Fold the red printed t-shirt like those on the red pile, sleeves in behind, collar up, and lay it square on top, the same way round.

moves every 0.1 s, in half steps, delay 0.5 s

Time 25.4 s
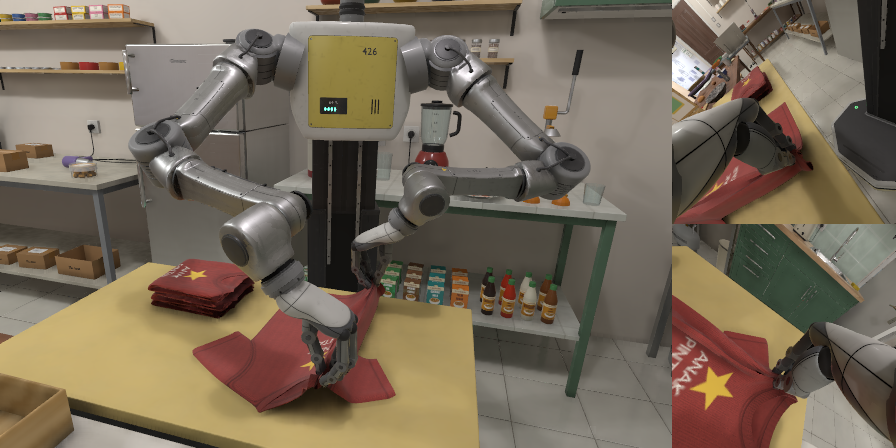C518 R502600382500600501596500473000t517539635i525555636m505556636r489552632e420530451 L524599460500600500596500472000t516461635i526447635m509446637r489449632e628540481

R483468506t505536483 L484468508t505463483
R480468506t505536483 L481468507t505463483
R480468506t505536483 L479470509t505463483
R477470508500500500500t505536483 L478470510t505463483
R475470509t505536483 L476470511t505463483
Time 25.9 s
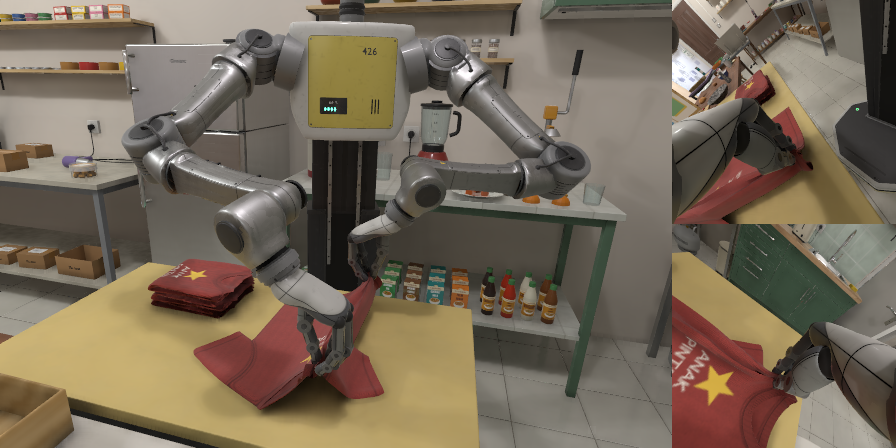C518 R500595383500600500596500472000t517539635i525555636m505556636r489552632e417528451 L522594461500600500596500473000t516461635i526447635m509446637r489449632e627539480

R475472509t505536483 L475472509t505463483
R474472507t505536483 L473474510t505463483
R473474510t505536483 L473476510t505463483
R472478511t505536483 L473478510t505463483
R473480510t505536483 L473480510t505463483
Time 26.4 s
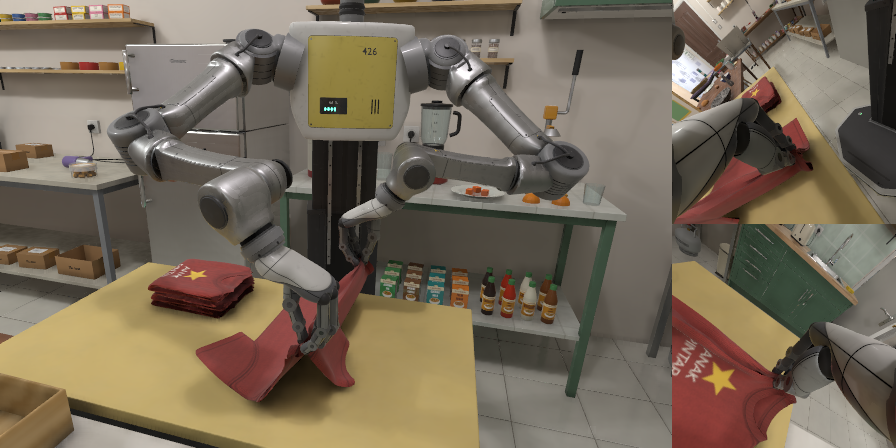C518 R494586384500600500596500472000t517539635i525555636m505556636r489552632e411524452 L516586462500600500596499472000t516461635i526447635m509446637r489449632e624539476

R475480509t505536483 L475482509t505463483
R478484507t505536483 L478484510t505463483
R481488507t505536483 L482488509t505463483
R490492506t505536483 L490492506t505463483
Rt505536483 Lt505463483
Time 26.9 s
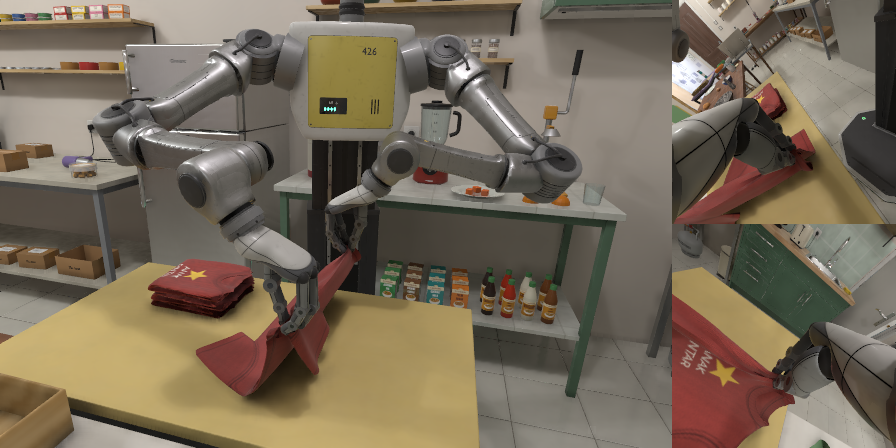C518 R486580386500600500596500472000t517539635i525555636m505556636r489552632e403520454 L509580464501600500596499472000t516461635i526447635m509446636r489449632e618539471

Rt505536483 L501498502t505463483
Rt505536483 Lt505463483
Rt505536483 Lt505463483
Rt505536483 Lt505463483
Rt505536483 Lt505463483
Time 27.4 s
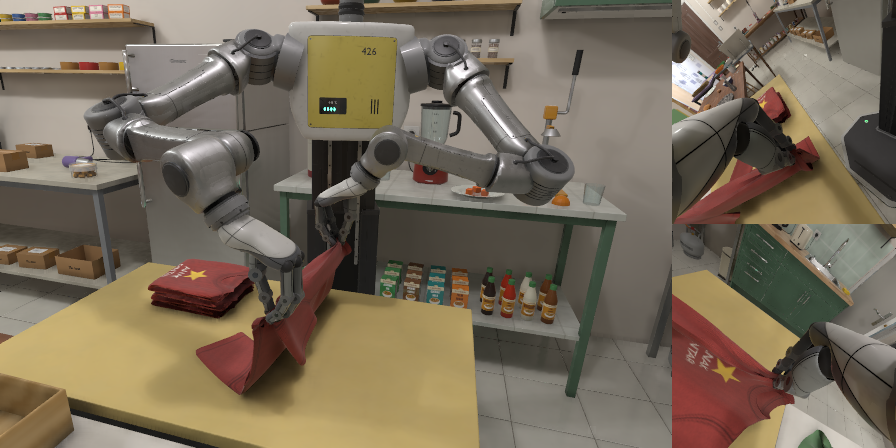C518 R482577388500600500596500473000t517539635i525555636m505556636r489552632e399518457 L504577466501600500596499472000t516461635i526447635m509446637r489449632e613540468

Rt505536483 L502500503t505463483
Rt505536483 Lt505463483
Rt505536483 Lt505463483
Rt505536483 Lt505463483
Rt505536483 Lt505463483
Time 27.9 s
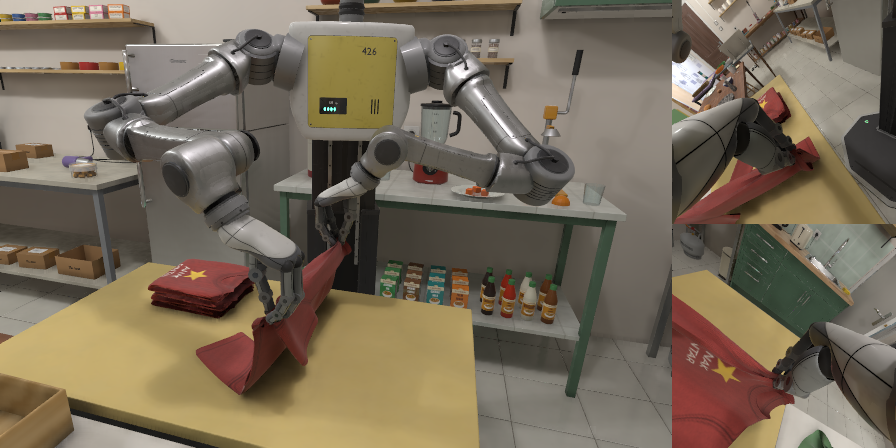C518 R482577387500600500596500473000t517539635i525555636m505556636r489552632e399518457 L504577466500600500596499472000t516461635i526447635m509446636r489449632e612540468

Rt505536483 Lt505463483
R499500503t505536483 L500500504501500502500t505463483
R497504502499500503500t505536483 L498504504502500503500t505463483
R497506502t505536483 L498508504502500506500t505463483
R499506503501500502500t505536483 L499508503502500506500t505463483
R499508503502500503500t505536483 L499508503502500506500t505463483
R499508503500500504500t505536483 L499510503502500506500t505463483
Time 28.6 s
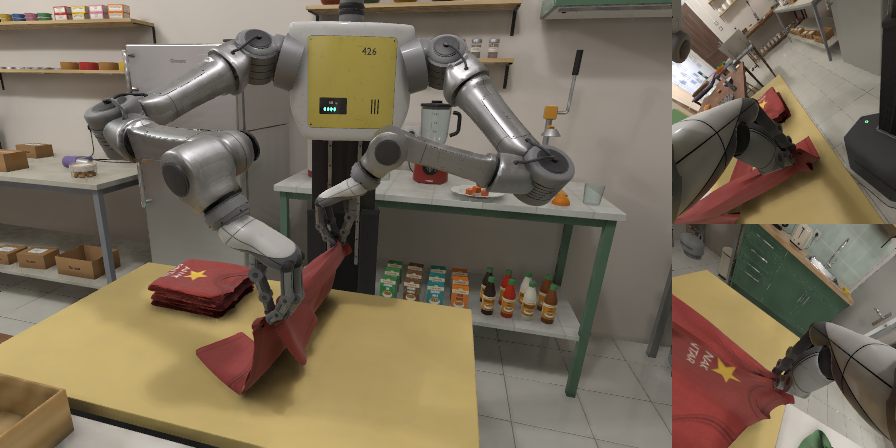C518 R482577387500600500596500473000t517539635i525555636m505556636r489552632e399518457 L504577466500600500596499472000t516461635i526447635m509446637r489449632e613540468

R499508503t505536483 L502510503501500509500t505463483
R499508503499500503500t505536483 L502510503501500509500t505463483
R499510503500500504500t505536483 L502510503503500508500t505463483
R501510502500500504500t505536483 L501512502503500508500t505463483
R503510501500500504500t505536483 L503512501502500511500t505463483
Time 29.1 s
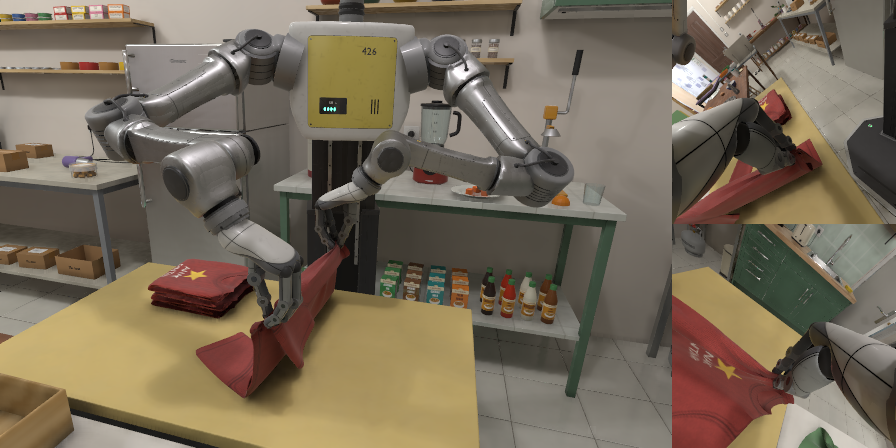C518 R481579388498600501596502473000t517539635i525555636m505556636r489552632e399518456 L503579466496600502596504473000t516461635i526447635m509446637r489449632e614542470

R506510501502500506500t505536483 L507512500502500511500t505463483
R512510500502500506500t505536483 L513512499503500512500t505463483
R518510498502500506500t505536483 L518512498504500514500t505463483
R523510495502500506500t505536483 L524512497504500514500t505463483
R526512495502500506500t505536483 L528512496503500512500t505463483
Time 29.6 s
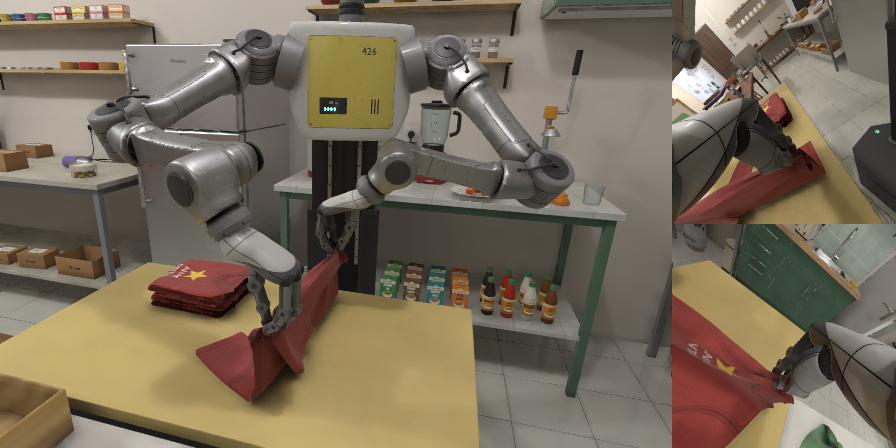C518 R480582388495600502596505473000t517539635i525555636m505556636r489552632e400519456 L503582466488599504595512473000t516461635i526447635m509446637r489449632e617544475

R530512495500500507500t505536483 L532512494504500514500t505463483
R533510493499500506500t505536483 L533512493504500514500t505463483
R533510493500500504500t505536483 L533512493504500514500t505463483
R532514494502500506500t505536483 L533514496504500514500t505463483
R529514493500500507500t505536483 L532516494504500514500t505463483
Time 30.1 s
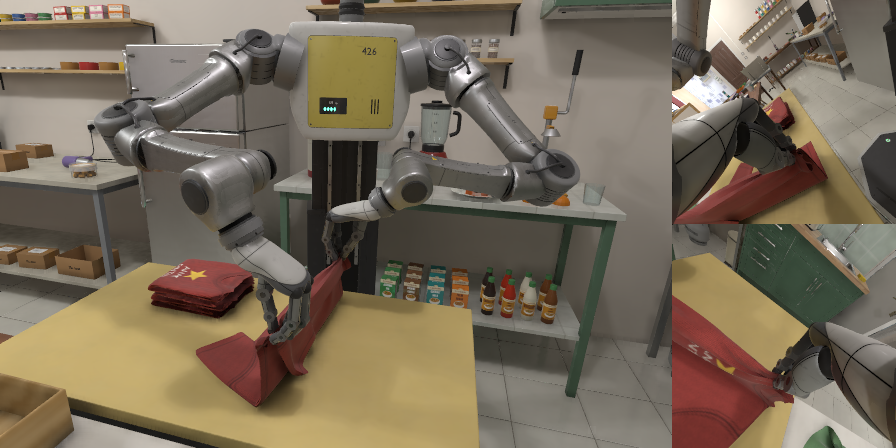C518 R484586387490599504596511473000t517539635i525555636m505556636r489552632e405520453 L506586465477597507593524473000t517461635i526447635m509446637r489449632e623543480

R527514494500500507500t505536483 L529516493504500514500t505463483
R526516495502500506500t505536483 L527518494504500514500t505463483
R526516495502500506500t505536483 L526520495504500514500t505463483
R525516494500500507500t505536483 L526522495505500511500t505463483
R525520494500500507500t505536483 L526522495505500511500t505464483
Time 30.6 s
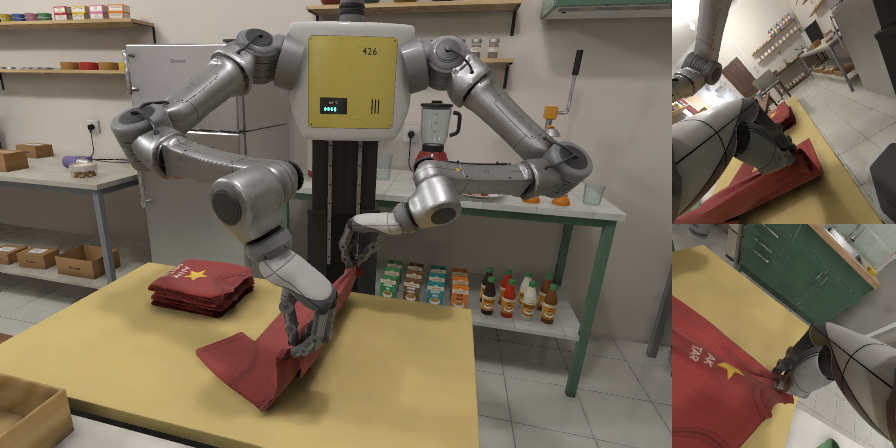C518 R492590385484599505595517473000t517539635i525555636m505556636r489552632e415522448 L515589463465593510589537474000t517461635i526447635m509446637r489449632e632539486

R524520497502500506500t505536483 L524522497504500514500t505464483
R524520497500500504500t505536483 L523522495504500514500t505464483
R523518495499500506500t505536483e545498488 L523522495503500512500t505464483
R521518496499500506500t505536483 L523522495503500512500t505464484
R521518496500500504500t505536483 L524522497503502508500t505464484
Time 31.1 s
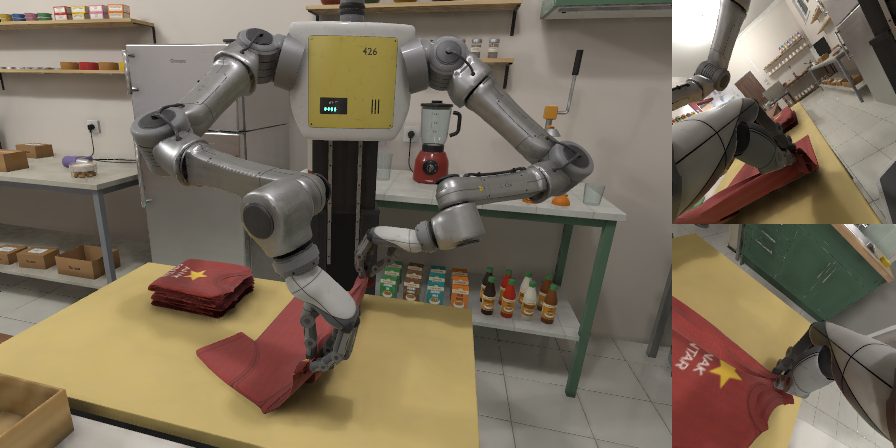C518 R499595382478597507594523473000t517539635i525555636m505556636r489552632e425523445 L522594461453587513584549476000t517461635i526447635m509446637r489449632e636540492

R519518497t505536483 L521520496503502505500t505464483
R518516495t505536483 L518518495502500503500t505464483
R518516495498500501500t505536483 L517518496t505464483
R518514498t505536483 L518516498501500502500t505464483
R518512498t505536483 L518514498t505464483
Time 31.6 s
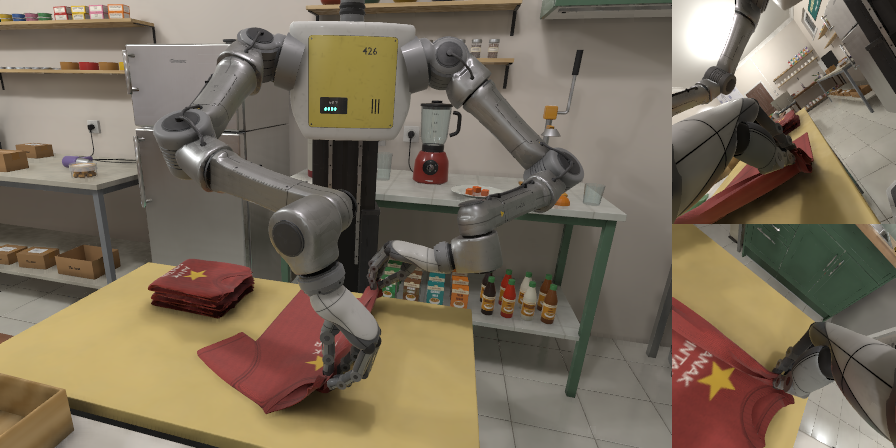C518 R505600381472596508592529474000t517539635i525555636m505556636r489552632e436524442 L528600459442580516577560478000t517460635i526447635m509446637r489449632e635545499

R518510498500500500500t505536483 L518512498t505464483
R517508496t505536483 L517510496500500500500t505464483
R517506496t505536483 L518508495t505464483
R517506496498500501500t505536483 L517506496t505464483
R518504498t505536483 L517504496t505464483
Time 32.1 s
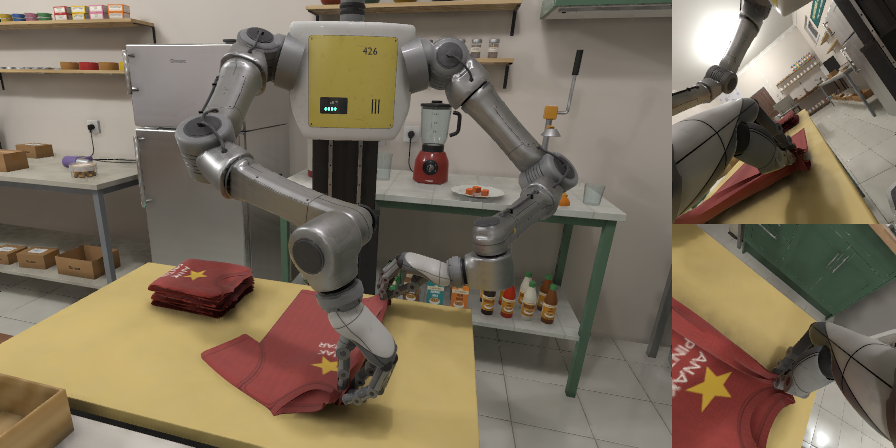C518 R511606379471595508592530474000t517539635i525554636m505556636r489552632e445525442 L534606458439577518574564479000t517460635i526447636m509446637r489449632e633548501

R515502497t505536483 L517504496t505464483
R515502497t505536483 L515502497t505464483
R514502496t505536483 L515502497t505464483
R513500499t505536483 L513502499t505464483
R512500500t505536483 L513502499t505464483
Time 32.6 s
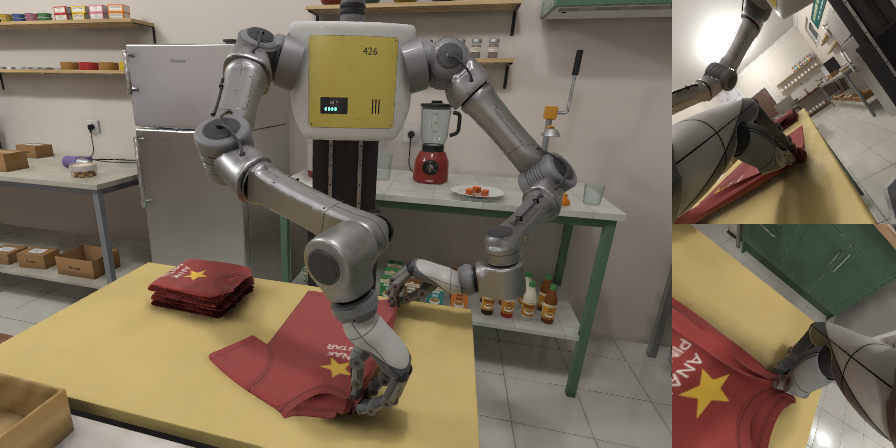C518 R516609378470595509591531474000t517539635i525554636m505556636r489552632e454526442 L539609456438577518574564479000t517460635i526447636m509446637r489449632e633548501

R512498500t505536483 L512500500t505464483
R509498499t505536483 L511498498t505464483
R506496501t505536483 L506498498t505464483
Rt505536483 Lt505464483
Rt505536483 Lt505464483
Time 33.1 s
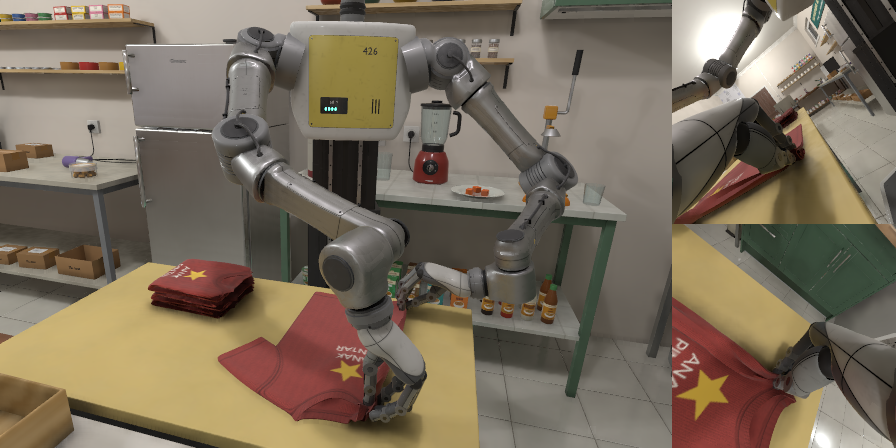C518 R521610376470595508591531474000t517539635i525554636m505556636r489552632e461525442 L543610455439577518574564479000t517460635i526447636m509446637r489449632e634548502

R497498502t505536483 Lt505464483
Rt505536483 Lt505464483
Rt505536483 Lt505464483
Rt505536483 Lt505464483
Rt505536483 Lt505464483
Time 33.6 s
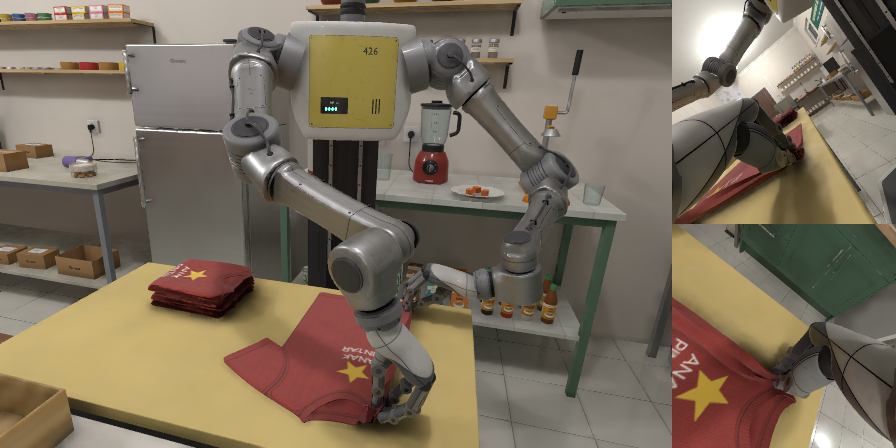C518 R523610376470595508591531474000t517539635i525554636m505556636r489552632e465525442 L546610454439577518574564479000t517460635i526447636m509446637r489449632e634547502

R495496503t505536483 L497498502t505464483
Rt505536483 Lt505464483
Rt505536483 L497498502t505464483
Rt505536483 Lt505464483
Rt505536483 Lt505464483
Rt505536483 Lt505464483
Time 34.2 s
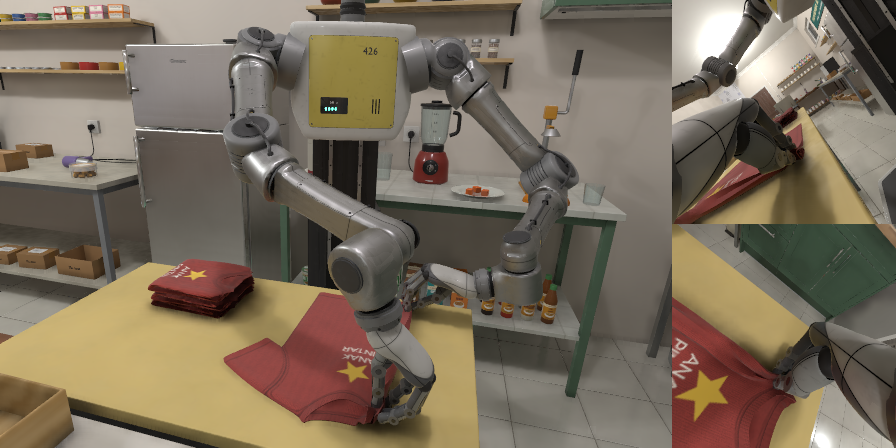C518 R523610375470595508591531474000t517539635i525554636m505556636r489552632e466525442 L546610454439577518574564479000t517460635i526447636m509446637r489449632e634547502

Rt504535484i495481491m501489494 Lt504465484i494519491m496512493r500499500
Rt502523490i498493497m501498497r499507500 Lt502477491i497506497m497503496r500492501
Rt499501497i500509500m501512499r500517500 L498496501t499500497i499491500m499488499r500478502
Rt498487499i500515499m500521501r500519500 L498494501t497515499i500485499m501479499r500479500
R498496504t497482500i500519500m500517500r500518500 Lt497519500i500481500m500481499r500486499
Rt497483501i499517499m500511500r500510499 L498494504t497518500i499482499m500487499r500492498
R499496503t499494500i499509500m500503499r500506500 Lt499506500i499491500m500495500
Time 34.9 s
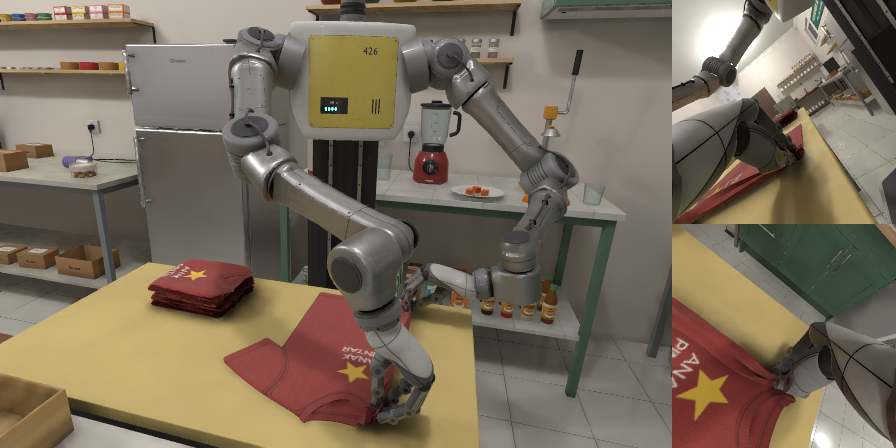C518 R523610375470595508591531474000t517539635i525555636m506556636r489552632e465525442 L546610454439577518574564479000t517460635i526446636m506446637r489448632e634547502

R500496504i500502500r500502500 L498496501t499503501i500498500
R500494504t500501500m500499500 L498496501
R499494503 L498494501t500502501
L498494501e500496493
R501496502 L498494501t500501500e500496493
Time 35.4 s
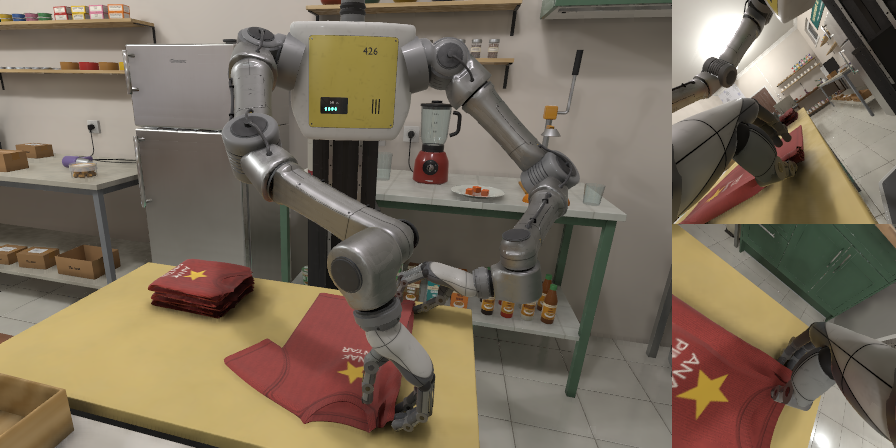C518 R523610375470595508591531474037t514524634i525576635m506577635r489576631e465525442 L546609454439577518574564479035t514475633i525423635m506424635r489425631e635547502

R501494502 L499494503t500499500e498498494
R502494503 L499494503e500498496
R502492503501500497500 L503494501
R504490502500500496500 L509494499499500498500
R506488501 L515494497
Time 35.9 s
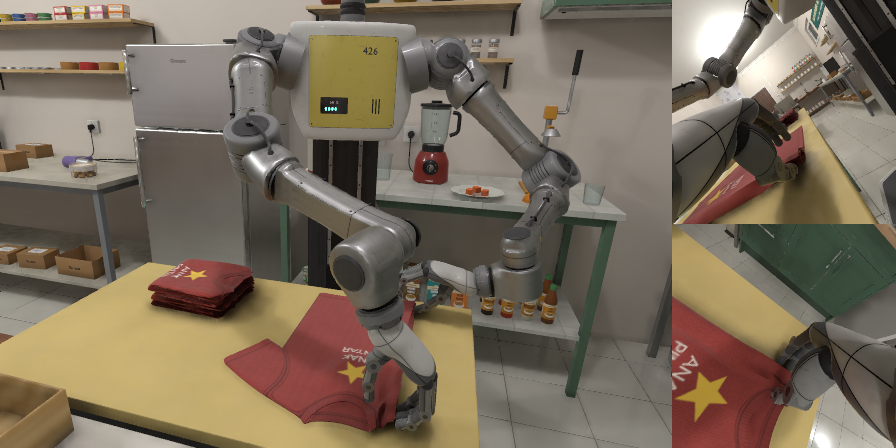C518 R524609375470595508591531474036t514524634i525577636m506577635r489577631e466524442 L546608454439577518574564479038t514477635i525423636m506423635r489423631e635546502

R508488502500500496500 L517494496499500498500
R508484502 L518494495499500498500
R504482502498500497500 L517494496500500496500
R501482502498500497500 L513492499500500496500
R498482504498500494500 L509488499497500492500
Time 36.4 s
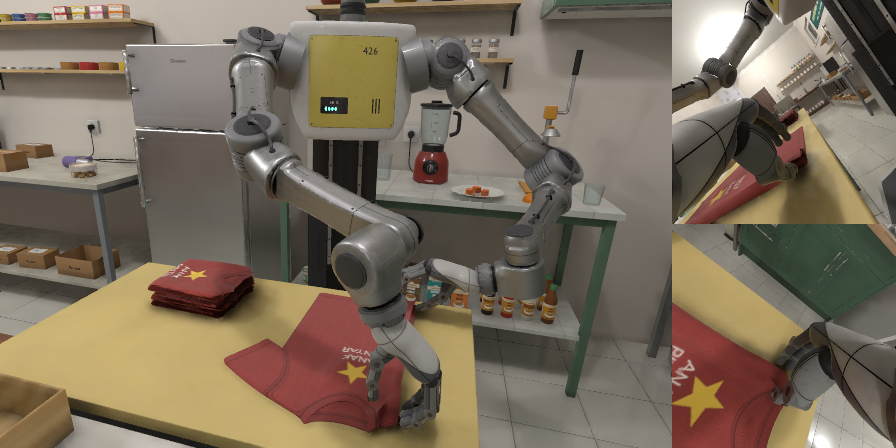C518 R525608375472596508592529474036t514524634i525577636m506577635r489577631e467524442 L547607454439577517575563479037t514476635i525423636m506423635r489423631e636545501

R498480504497500492500 L504486500497500488500
R495478503497500492500 L503482501496500486500
R495476503499500491500 L503476501495500484500
R495474503499500491500 L501472502495500484500
R493472504497500492500 L499470503496500486500e519466485
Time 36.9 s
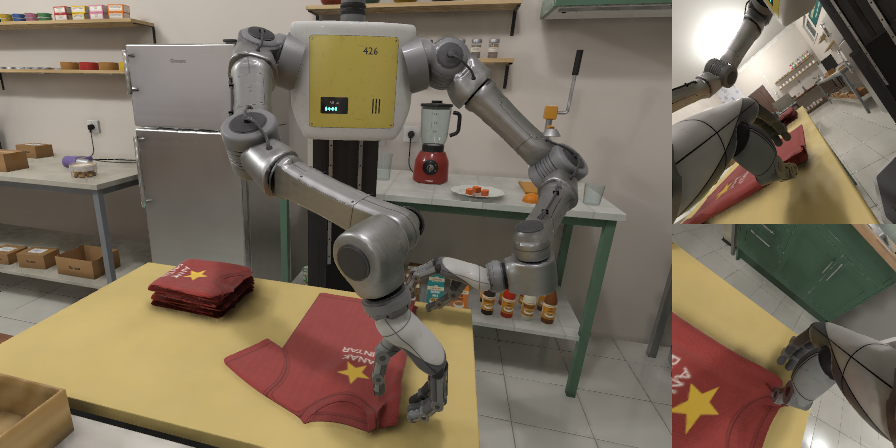C518 R527604374475597507593526473036t514524634i525577636m506577635r489577631e465523441 L552605452441579517576561478037t514476635i525423636m506423635r489423631e639543502

R492470505497500492500e469492496 L499466503496500486500
R492472505499500491500 L498466501497500488500
R493482504 L497480502497500492500
hold
hold
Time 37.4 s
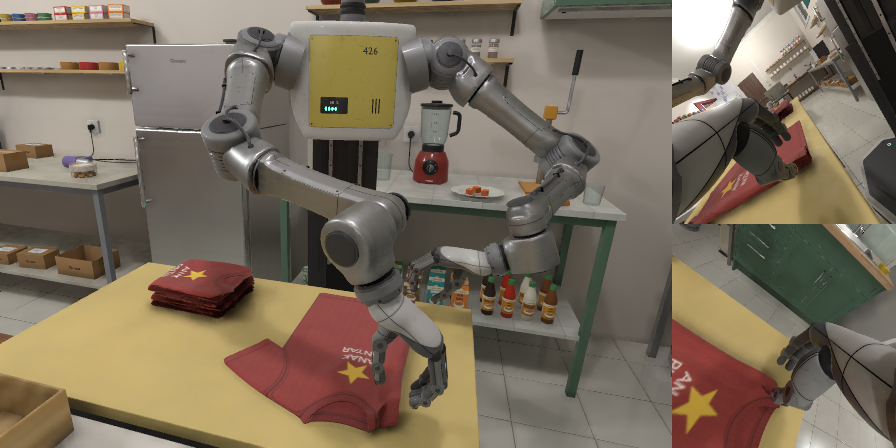C518 R527599374482598505594519473036t514524634i525577636m506577635r489577631e457523441 L554600452453587513584549476037t514476635i525423636m506423635r489423631e644536501

hold
hold
Rm500501500r500501500 L497498502
R489498505499500498500t499496500i500504500m500504500r500504500 L489498505500500496500t500503500i500497500m500497500r500496500
R481498507498500497500t499495500i500506500m500506500r500506500 L478498507498500494500t499505499i500494499m500494500r500494500
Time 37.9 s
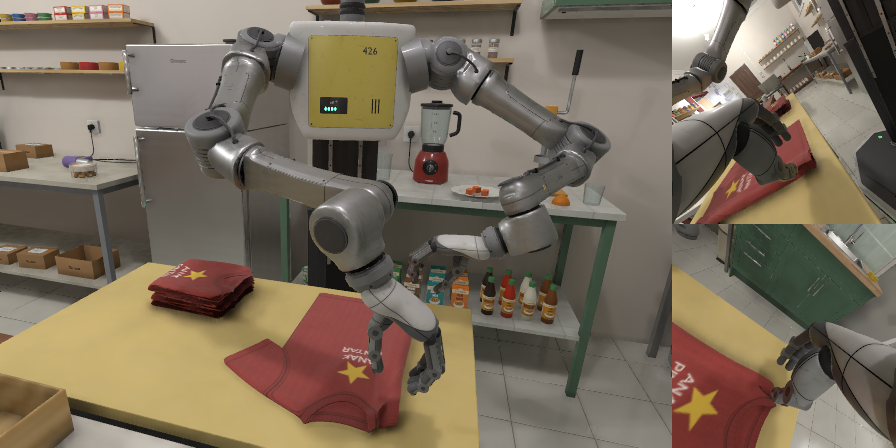C518 R526594375487599504595514473036t514524634i525577636m506577635r489577631e450522440 L554596452460591511587542475037t514476635i525423636m506423635r489423631e648529499

R476498511t499495500 L470496509497500492500i500495500
R473496510500500496500 L466496510496500491500
R472498511500500496500 L464496511496500491500
R470500512500500496500 L464498511496500491500
R470498512498500494500 L463498512497500488500
